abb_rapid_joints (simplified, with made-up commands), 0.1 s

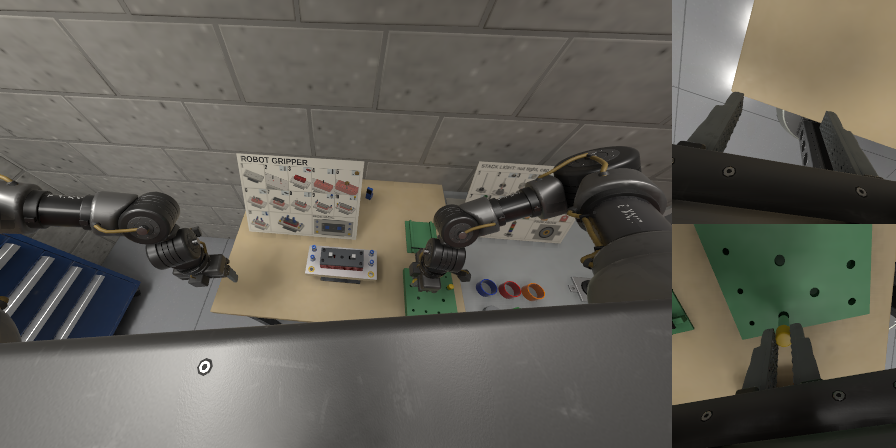R joints 71 39 -124 121 -55 -35 84, 314 -272 83, 1 0 -100, -99 15 0, 14. L joints 82 49 -122 127 -61 -27 -17, 336 316 151, 0 0 -100, 0 -100 0, 76. Torso joints 913. Base. Camera 117 -5 793, 51 -3 -86, -6 -100 0
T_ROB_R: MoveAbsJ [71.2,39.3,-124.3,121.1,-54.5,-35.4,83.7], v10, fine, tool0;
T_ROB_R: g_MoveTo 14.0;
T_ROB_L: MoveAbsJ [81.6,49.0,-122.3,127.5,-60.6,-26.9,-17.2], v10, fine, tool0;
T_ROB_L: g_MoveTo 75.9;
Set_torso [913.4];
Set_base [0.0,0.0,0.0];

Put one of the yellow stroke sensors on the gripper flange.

T_ROB_R: MoveAbsJ [74.3,34.9,-123.4,123.7,-59.5,-33.5,92.2], v200, fine, tool0;
T_ROB_R: g_MoveTo 0.2;
T_ROB_L: MoveAbsJ [81.6,49.1,-122.2,127.4,-60.5,-26.8,-17.4], v10, fine, tool0;
Set_base [-0.1,0.0,0.0];
